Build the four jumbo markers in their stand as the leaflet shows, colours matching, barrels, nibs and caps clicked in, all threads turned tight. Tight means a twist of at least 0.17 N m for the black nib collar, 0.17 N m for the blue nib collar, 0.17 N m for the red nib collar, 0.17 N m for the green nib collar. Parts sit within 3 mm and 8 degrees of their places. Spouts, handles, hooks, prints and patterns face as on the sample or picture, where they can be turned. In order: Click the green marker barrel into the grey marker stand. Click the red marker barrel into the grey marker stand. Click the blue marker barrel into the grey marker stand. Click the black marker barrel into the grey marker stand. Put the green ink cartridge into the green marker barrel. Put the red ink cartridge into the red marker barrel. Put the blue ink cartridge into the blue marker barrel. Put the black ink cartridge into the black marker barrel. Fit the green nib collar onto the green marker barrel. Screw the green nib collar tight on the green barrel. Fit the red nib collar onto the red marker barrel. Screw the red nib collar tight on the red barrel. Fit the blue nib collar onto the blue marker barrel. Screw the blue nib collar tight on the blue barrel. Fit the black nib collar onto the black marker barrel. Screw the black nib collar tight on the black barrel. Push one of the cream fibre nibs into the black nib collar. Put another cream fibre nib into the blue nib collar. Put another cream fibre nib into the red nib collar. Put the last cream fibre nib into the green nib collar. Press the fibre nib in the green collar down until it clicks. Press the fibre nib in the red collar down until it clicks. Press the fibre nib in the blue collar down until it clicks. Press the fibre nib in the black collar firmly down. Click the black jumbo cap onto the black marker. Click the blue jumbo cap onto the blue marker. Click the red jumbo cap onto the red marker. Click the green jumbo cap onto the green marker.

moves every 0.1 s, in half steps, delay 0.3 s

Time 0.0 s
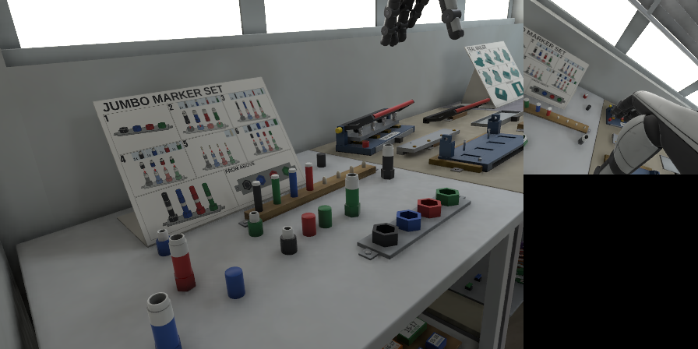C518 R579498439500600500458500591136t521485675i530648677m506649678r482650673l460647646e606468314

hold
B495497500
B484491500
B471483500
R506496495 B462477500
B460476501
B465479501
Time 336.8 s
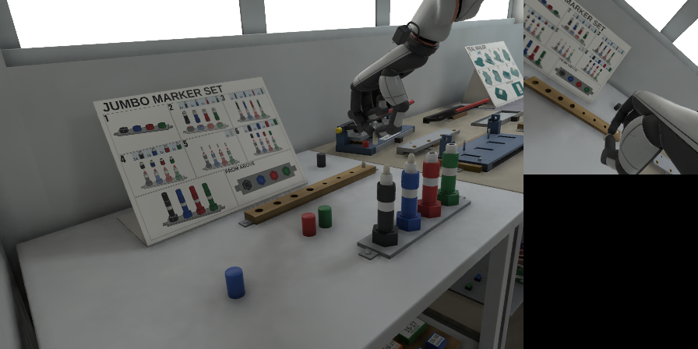C518 R559547437500600502443498582000t524553654i526577657m509564589r486561579l469560572e621464321

R536472409
R531480426
R521490446
R513498467
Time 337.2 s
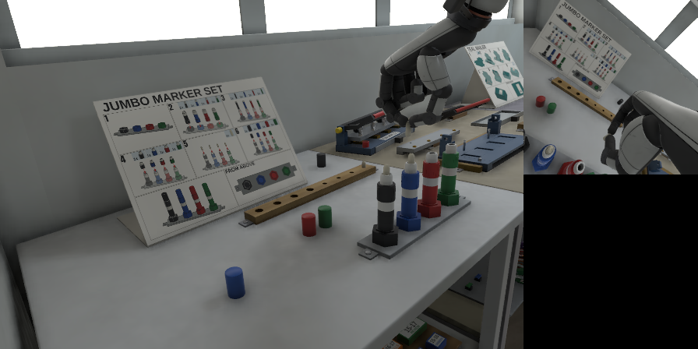C518 R569538412499600502443498582000t524553654i526577657m509564589r486561579l469560572e633464292

R506504482
hold
hold
hold
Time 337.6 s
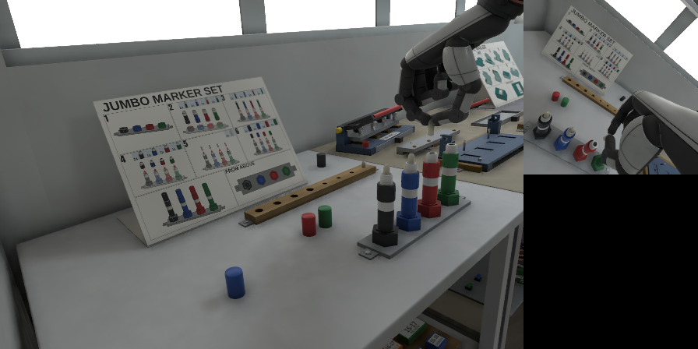C518 R572537403500600501443499582000t524553654i526577657m509564589r486561579l469560572e636467284

hold
R501510496
R499520492
R498530489
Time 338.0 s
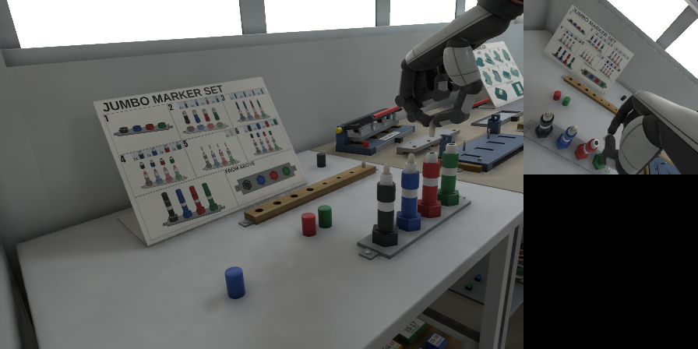C518 R572537403500600500443500582000t524553654i526577657m509564589r486561579l469560572e636466285

R500530490
R500526493
R501516498
R502508501
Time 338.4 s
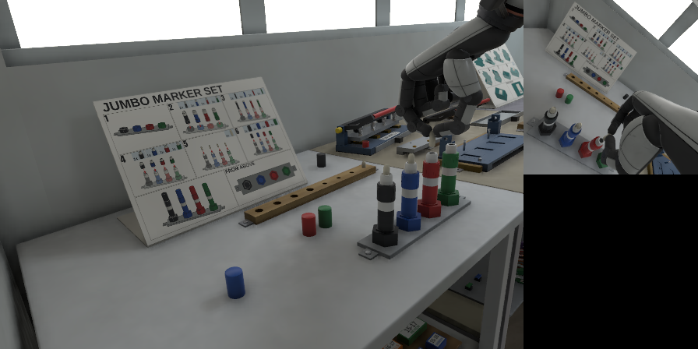C518 R572543401500600500442500582000t524553654i526577657m509564589r486561579l469560572e637467284

hold
hold
R501506498
R501510498
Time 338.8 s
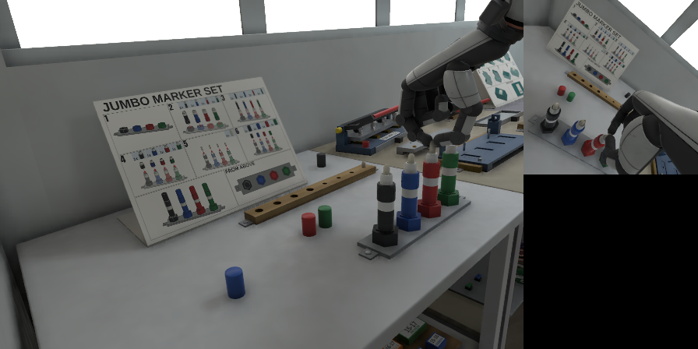C518 R572546401500600500442500582000t524553654i526577657m509564589r486561579l469560572e637467284

R500508500
hold
hold
hold
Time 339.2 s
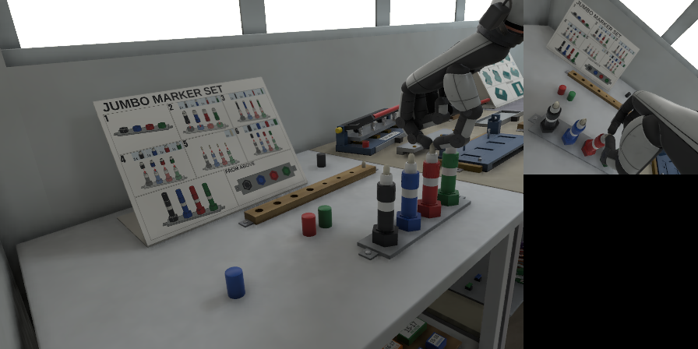C518 R572547401500600500443500582000t524553654i526577657m509564589r486561579l469560572e637467284

Rt501503499i501497498
Rt500500499i500499500
Rt500499500i500501500
Rt500498500i500502500
Rt500498500i500503500
Rt500497500i499503500
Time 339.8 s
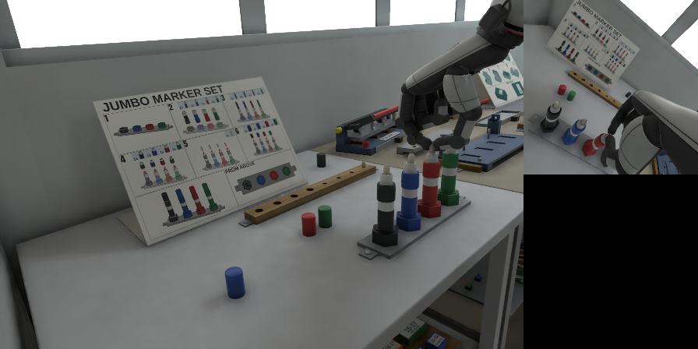C518 R572547401500600500443500582000t524552654i526577657m509564589r486561579l469560572e637467284

Rt500498500i499504500m500499503r500499502l500499502
Rt500501500m500499508r500498506l501498505
Rt500501500i500502500m500499508r500495507l502496506
Rm500500504r500498508l501498507
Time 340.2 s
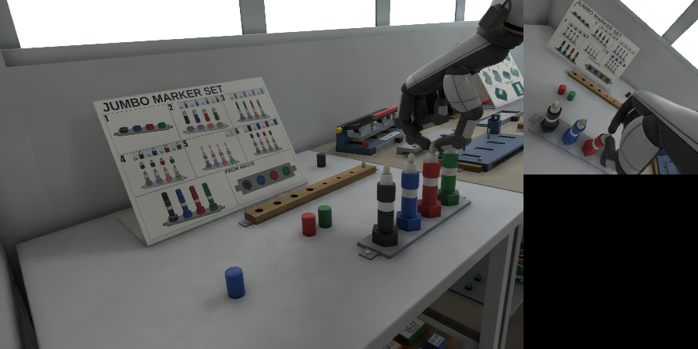C518 R572547401500600500443500582002t524549654i526581657m509564589r486561579l469559572e637467284

Rm500500503
Rm500500503r500501505l500500505
Rr500500503l500500503
Rm499500503r500500503
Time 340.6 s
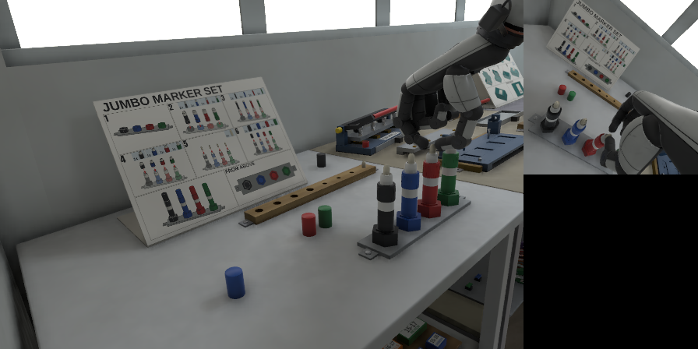C518 R572547401500600500443500582002t524550654i526583657m509562597r486557587l470556579e637467284

Rm499500503r500499502l501500501
Rm500500503
Rm500500503
R502500501m500500503
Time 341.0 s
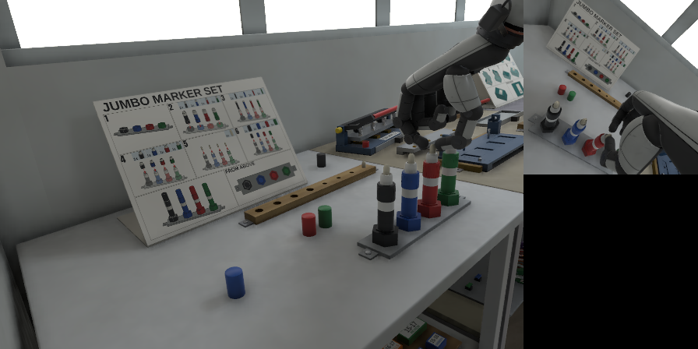C518 R572547401500600500443500582002t524550654i526583657m509562601r486558593l469556584e637467284

hold
hold
hold
R500488500t500494500i499505499
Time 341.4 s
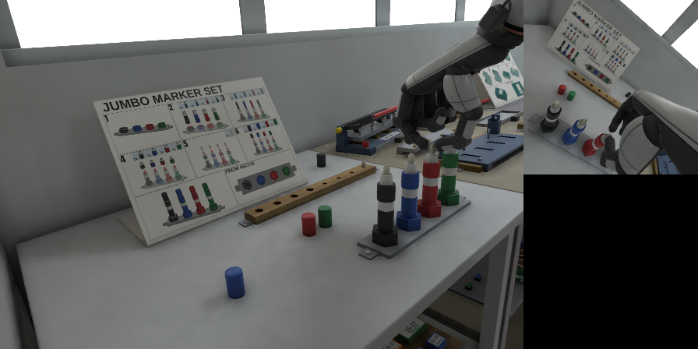C518 R572547401500600500442500582002t524550654i526584657m509562605r486557594l470556584e637467284

R499476504
R496476529i499505500
R490486560
R485508589
R482526604
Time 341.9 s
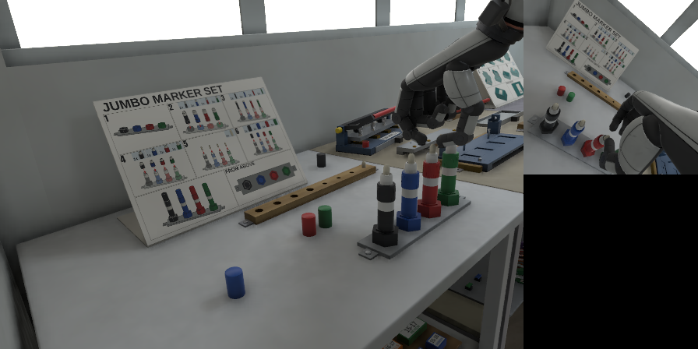C518 R571544402500600500443500582009t524544654i525588656m509562605r486557594l470556584e636466286

R481538611
R481542611
R481542608
R481542608
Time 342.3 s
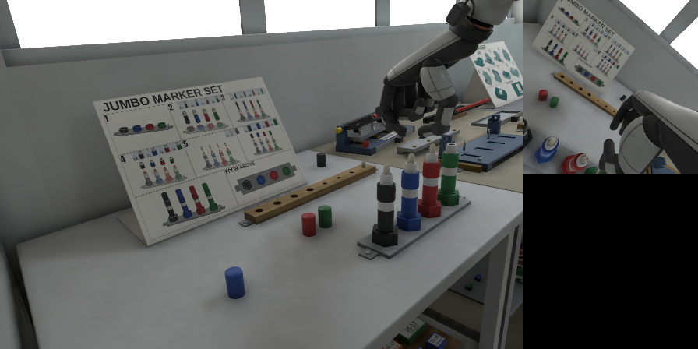C518 R568546419501600499442501582010t524544654i525590656m509562605r486557594l470556584e629463301

R481544608
R480546606
R484544594
R488538576
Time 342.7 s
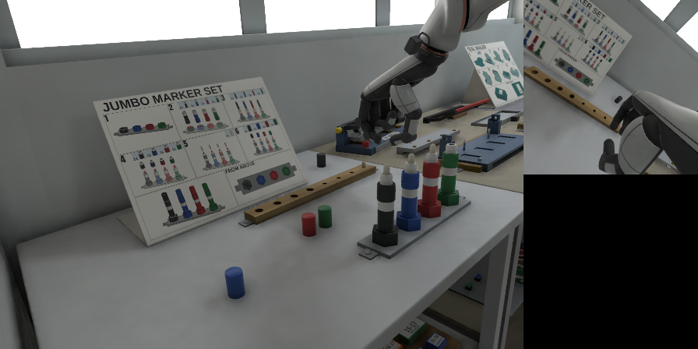C518 R564555443501600498442502582010t524544654i525590656m509562605r486557594l470556584e620465326

R491528548
R495520526
R498508509
hold
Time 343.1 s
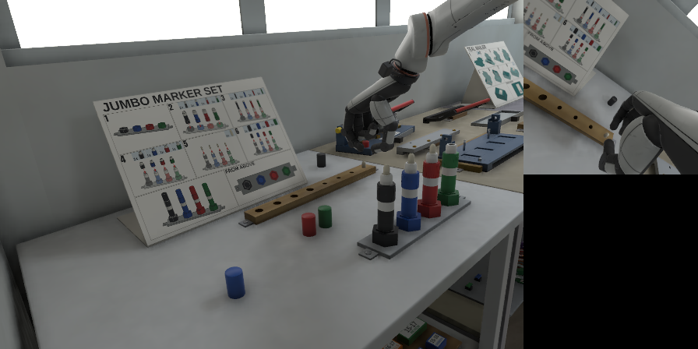C518 R560565464501600498442502582010t524544654i525590656m509562605r486557594l470556584e614473347

hold
R501498498502502501500
hold
hold
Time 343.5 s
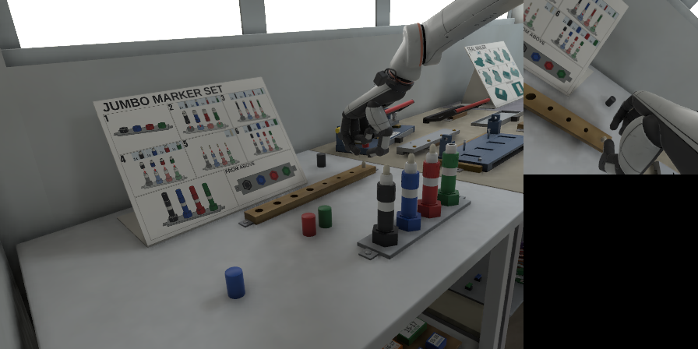C518 R560568468501600500442501582010t524544654i525590656m509562605r486557594l470556584e613474350

hold
hold
hold
R500496497
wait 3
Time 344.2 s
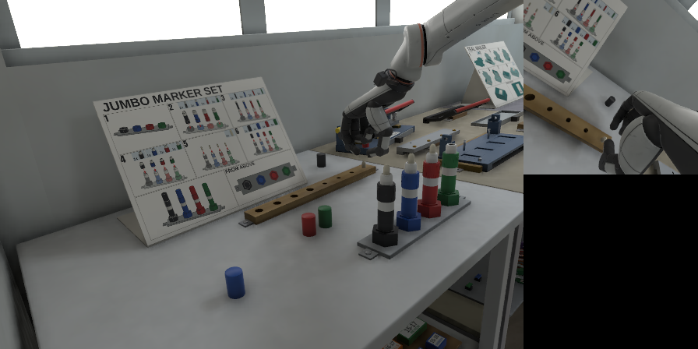C518 R559568468500600500443500582010t524544654i525590656m509562605r486557594l470556584e613474349

R503512500
R503524500
R501528498
R502520497
R502512497
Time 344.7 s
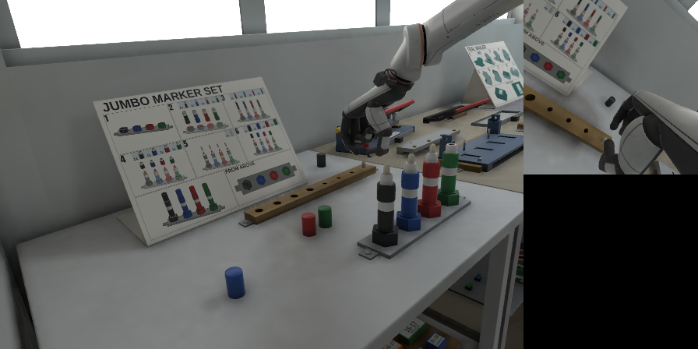C518 R559569468500600500443500582010t524544654i525590656m509562605r486557594l470556584e613474349

hold
hold
hold
Rt500507500i500495500
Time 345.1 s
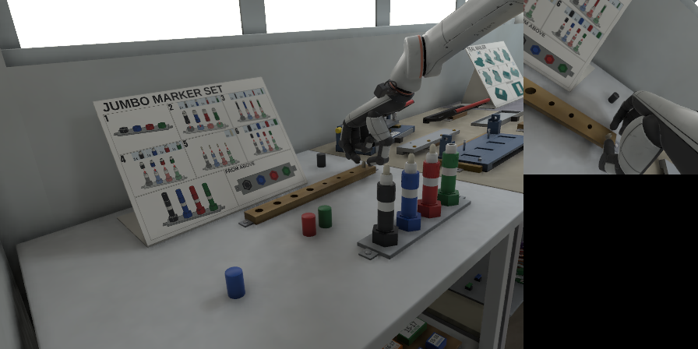C518 R560574468500600500443500582010t524544654i525590656m509562605r486557594l470556584e613475351

hold
Ri501495500
Ri501495500
Rt500501500i501495500
Rt500502500i500495500
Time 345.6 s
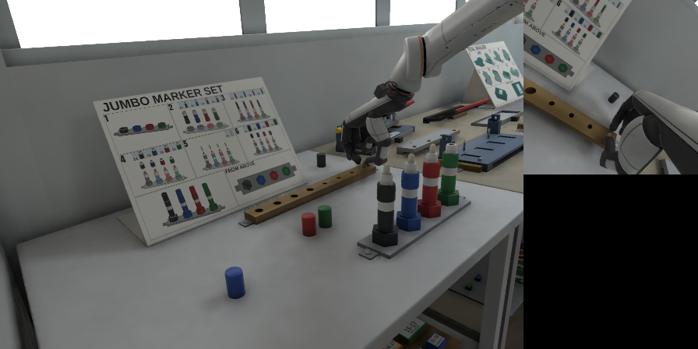C518 R560574468500600500443500582002t524550654i525585657m509562605r486557594l470556584e613475351

Rt500503500i500495500
Rt500503500i500495500
Rt500504500i501494499
Rt500501499i500498498r500500499
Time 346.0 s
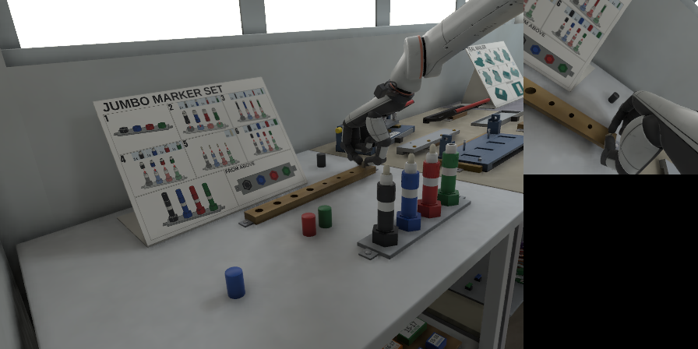C518 R560574468500600500443500582000t524552654i526580657m509562605r486557594l470556584e613475351

Rt501503498i501496497m500500497r500501497l500500497
Rt501506496i501493495m500499495r500500496l501500496
Rm500500495r500500496
Rt501507497i501493497m500500495r500500496l501501496
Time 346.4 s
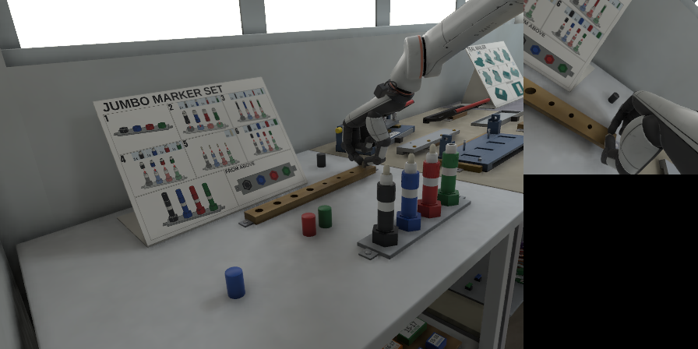C518 R560574468500600500443500582000t524553654i526578657m509562604r486557593l470556583e613475351

Rm500500496r500500496
Rm500500496r500501496l500501497
Rm500500496r500501496l500501497
R501494498m500500496r499501496l500501497
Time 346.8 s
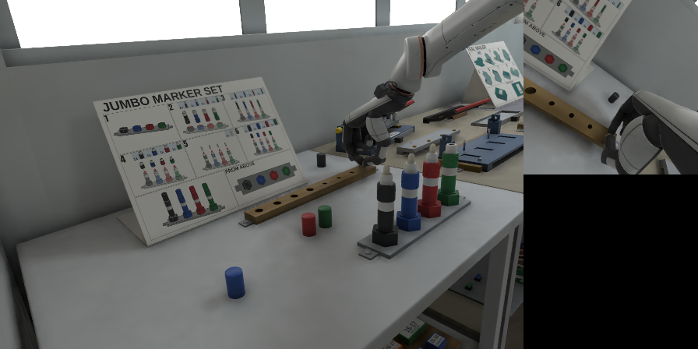C518 R560574468500600500443500582000t524553654i526577657m509562598r486557588l470556579e613475351

R501484498m500500496r499501496l500501497
R501472498
R501464498m500501497r500502498l500501498
R506452489
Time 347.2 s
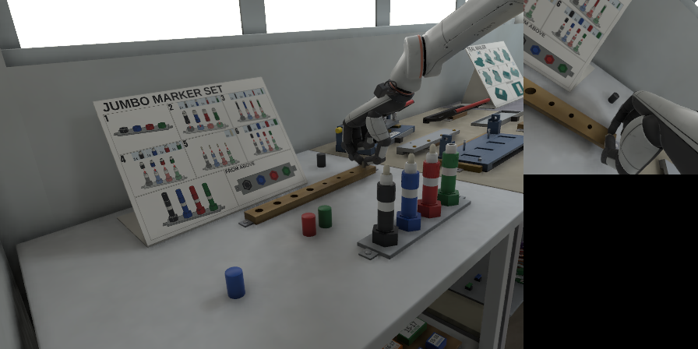C518 R560573468500600500443500582000t524553654i526577657m509562593r486558583l470558575e613475351

R512440474m500502498r500502498l500501499
R522430454
R533430433
R542436414
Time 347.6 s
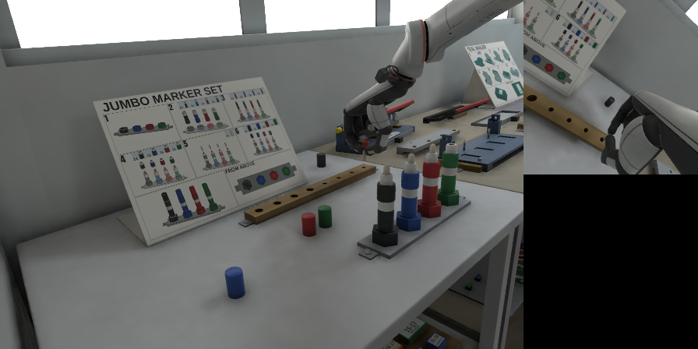C518 R561562465500600501443499582000t524553654i526577657m509563589r486560580l469559572e614472345

R547444405
R549450402
R552456399
R550462397
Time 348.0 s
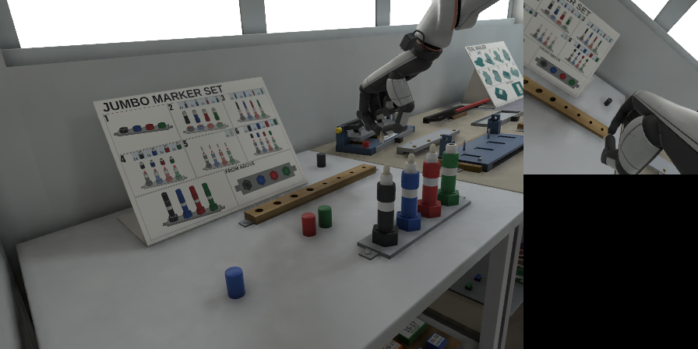C518 R568550451499600502443498582000t524553654i526577657m509564589r486560579l469560572e619466331

R548464401
R542470414
R536478429
R527490448
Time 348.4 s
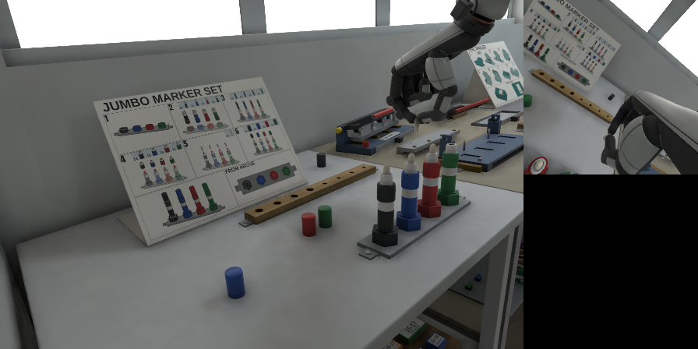C518 R579540426499600502443498582000t524553654i526577657m509564589r486560579l469560572e628463301

R517500468
R509504484
hold
hold
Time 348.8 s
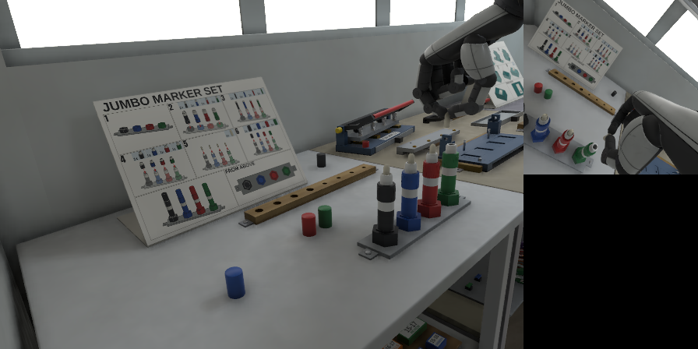C518 R585537414499600502443498582000t524553654i526577657m509564589r486560579l469560572e630465288

hold
hold
hold
hold
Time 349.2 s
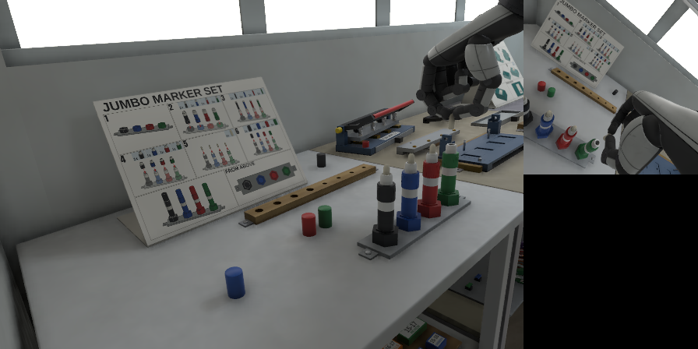C518 R586537413500600500443500582000t524553654i526577657m509564589r486560579l469560572e630465288

hold
R500512497
R500522493
R502530491
R500530493
R501526496499500502500
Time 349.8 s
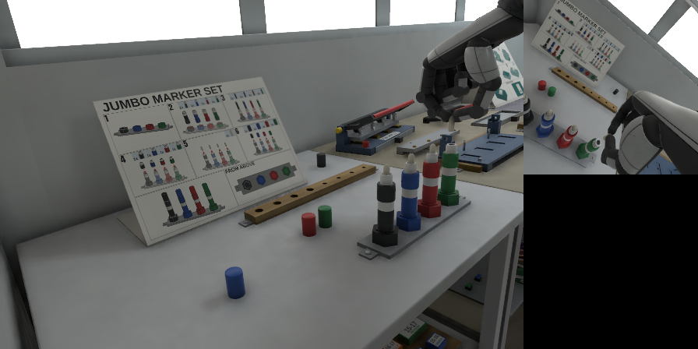C518 R585539413500600500443500582000t524553654i526577657m509564589r486560579l469560572e630465288

R501518498
hold
hold
hold
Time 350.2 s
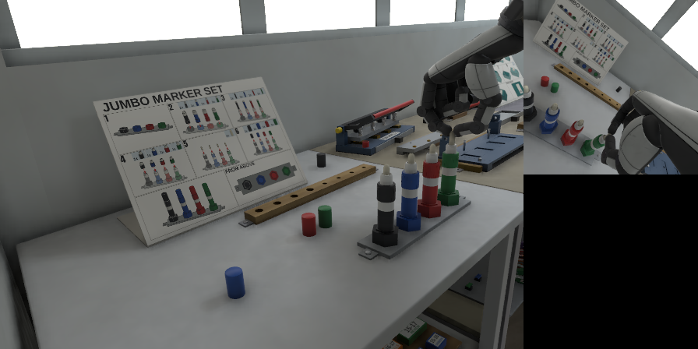C518 R586545412500600500443500582000t524553654i526577657m509564589r486560579l469560572e630465288

R501506498
R501512498
hold
R500502500
hold
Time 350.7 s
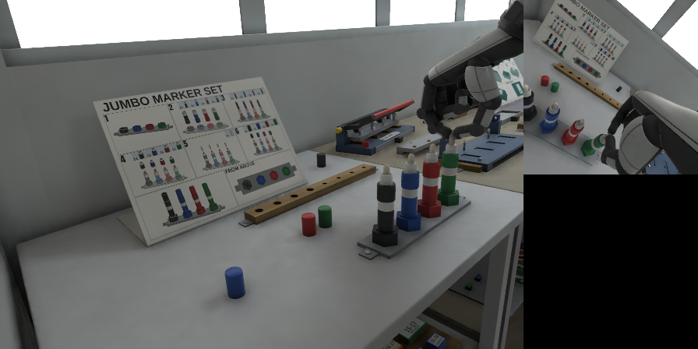C518 R585547412500600500443500582000t524553654i526577657m509564589r486560579l469560572e630465288

hold
Rt501506497i501495497
Rt500502499i500498499
Rt500499500i500501500
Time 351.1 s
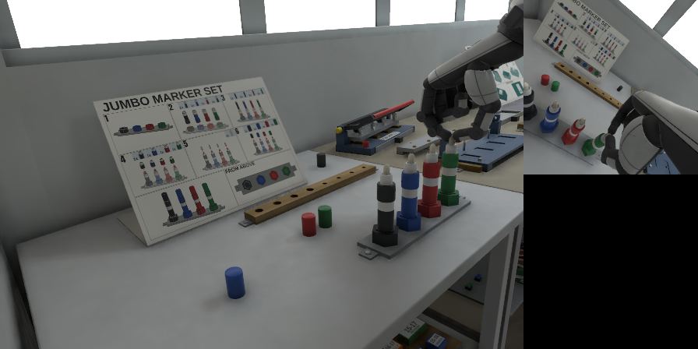C518 R585547412500600500443500582000t524553654i526577657m509564589r486560579l469560572e630465288

Rt500498500
Rt500498500i500502500
Rt500497500i499503500
Rt500497500i499504500
Rt500498500i499504500m500499503r500499502l500499502
